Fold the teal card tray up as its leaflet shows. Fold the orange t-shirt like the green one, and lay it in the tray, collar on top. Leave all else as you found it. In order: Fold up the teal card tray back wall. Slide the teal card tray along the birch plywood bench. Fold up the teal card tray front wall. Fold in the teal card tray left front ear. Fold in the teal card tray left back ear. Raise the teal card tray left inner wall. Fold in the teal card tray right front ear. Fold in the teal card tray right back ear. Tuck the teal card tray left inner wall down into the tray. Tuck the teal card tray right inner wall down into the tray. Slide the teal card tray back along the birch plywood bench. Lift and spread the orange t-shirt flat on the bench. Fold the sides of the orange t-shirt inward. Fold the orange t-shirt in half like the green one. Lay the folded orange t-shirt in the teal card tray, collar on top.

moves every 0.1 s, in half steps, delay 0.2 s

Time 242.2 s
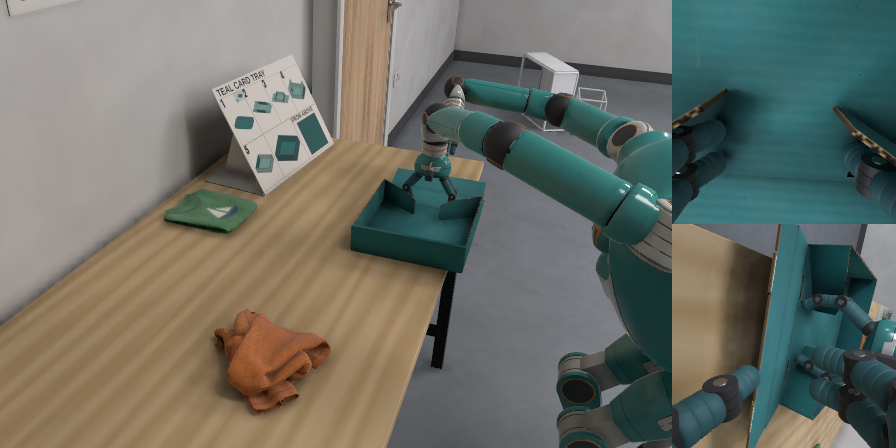C529 R583669649479553418501416446032t500475645i512526647m488524646e665641672 L567687605501600500405501532074t500546646i512455647m488455646e589615535

R496514499483518490500i500502501m500503501e514522502
R496510499487514492500e514522500
hold
Lt500501500
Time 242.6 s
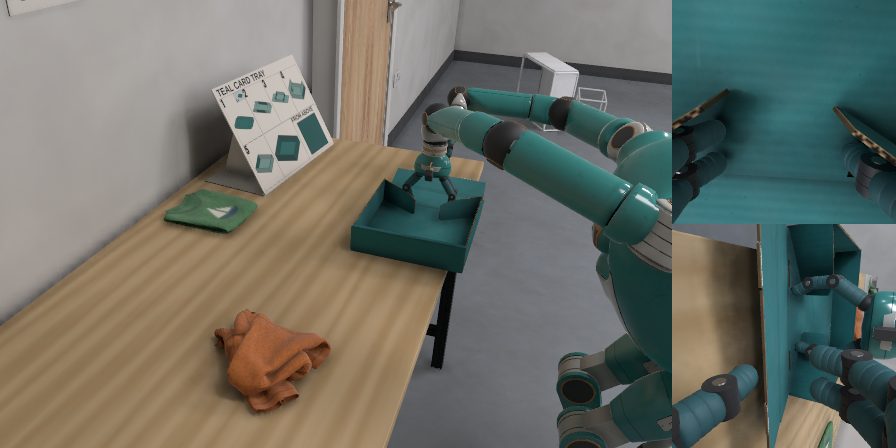C529 R583672649472544415487410458033t500474646i512525647m488525646e669644672 L567687605501600500405501532073t500546646i512455647m488455647e589615535

hold
R500502500t500501500i500499500m500499500
R498506498t500503499i500498499
R499512496502500498500t500510497i500492498m500493498
R497518494t500505500i500495500m500495500
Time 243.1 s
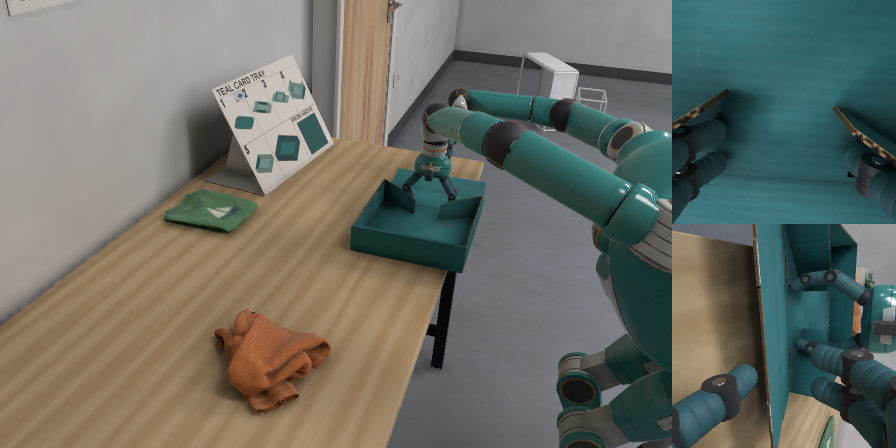C529 R582672649471543415486410459033t500474646i512525647m488525646e670646672 L567687605501600500405501532074t500546646i512455647m488455647e590615535

R497518494502500498500t500503501
R497518494504500499500t500501502i500497501m500497501
R499518494t500503501i500496501m500496501
R495516489502500500500t500503499i500498499m500498499
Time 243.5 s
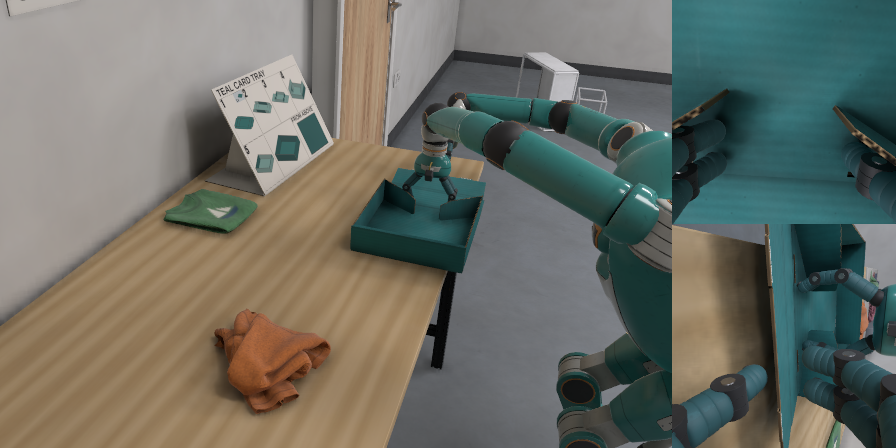C529 R582676647471545416485411458022t500480645i512520646m488520646e670647672 L567687605501600500405501532074t500546646i512455647m488455647e590615535

R492514481t500510496i500492497m500493497
R491514475t500501500i500499500m500499500
R492514473t500498501m500500501
R490512472
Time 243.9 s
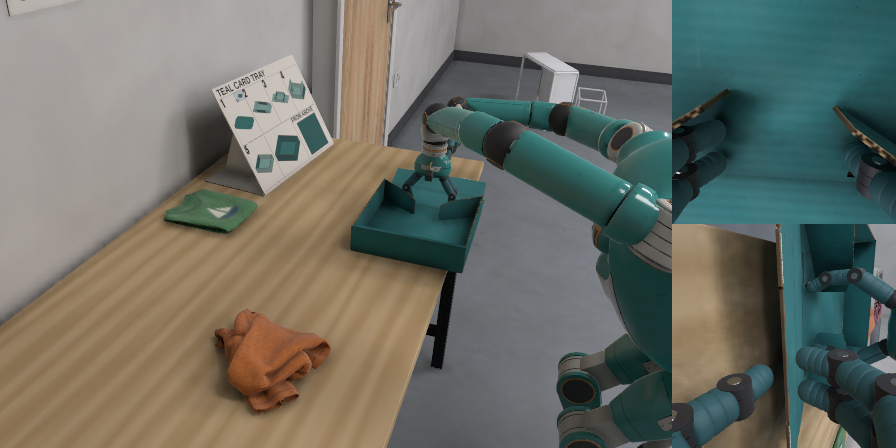C529 R581679644471546416485411456011t500487644i512514645m488515645e670648672 L567687605501600500405501532074t500546646i512455647m488455647e590615535

R490512472
R493510479
hold
hold
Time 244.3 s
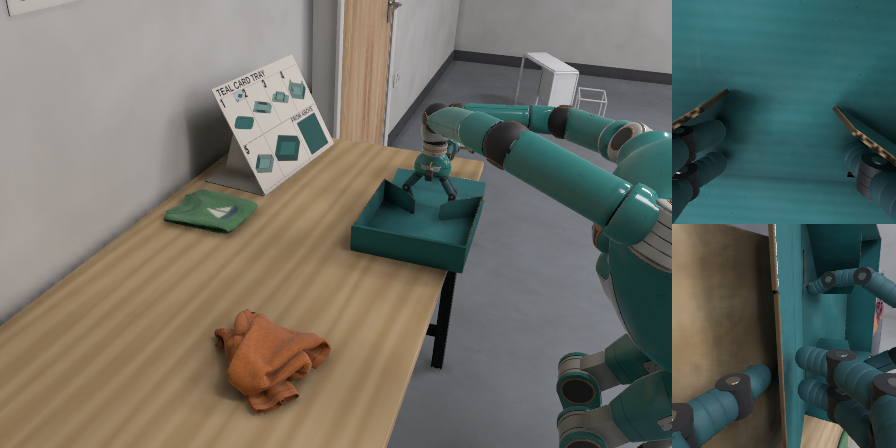C529 R579682638471546416485411456016t500483645i512516647m488516646e669650671 L567687605501600500405501532074t500546646i512455647m488455647e590615535

Rt500505500i500495500m500495500
hold
Rt500505500i500495500m500495500
Rt500505500i500494500m500495500
Rt500505500i500495500m500495500
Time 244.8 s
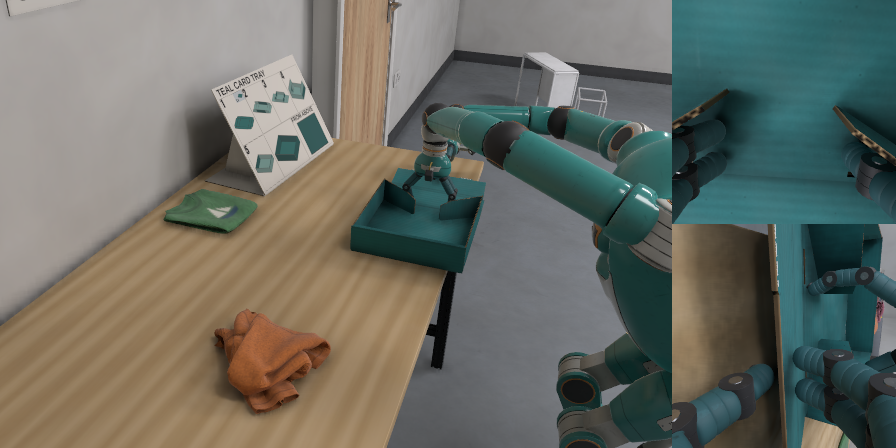C529 R579682638471546416485411456010t500486646i512513647m488513647e669650671 L567687605501600500405501532074t500546646i512455647m488455647e590615535

Rt500505500i500494500m500495500
Rt500501500i500499500m500495500
Rt500505498i500495498m500497499 Lm500500501
Rt500513493i500489494m500491495
